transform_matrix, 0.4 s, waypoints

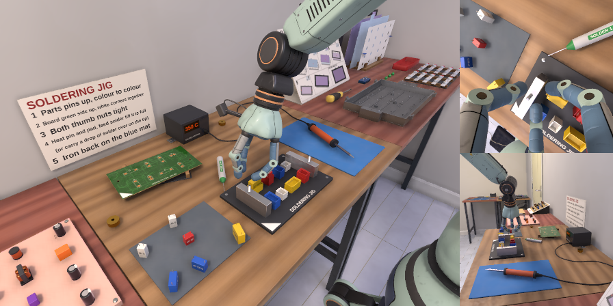R 369 110 901, 5 36 -93, -12 -92 -37, 28, tips 0 -22 147, 19 11 146, -19 11 146. Base. Camera 81 491 1269, 55 -62 -56, -76 -65 -2
matrix: 0.991 -0.123 0.051 0.369 -0.133 -0.923 0.362 0.110 0.003 -0.366 -0.931 0.901; gripper: 0.028; thumb: 0.000 -0.022 0.147; index: 0.019 0.011 0.146; middle: -0.019 0.011 0.146
base: 0.000 0.000 0.000

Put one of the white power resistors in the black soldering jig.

matrix: 0.906 -0.422 0.027 0.429 -0.423 -0.904 0.056 0.262 0.001 -0.062 -0.998 0.907; index: 0.018 0.010 0.146; middle: -0.018 0.011 0.147
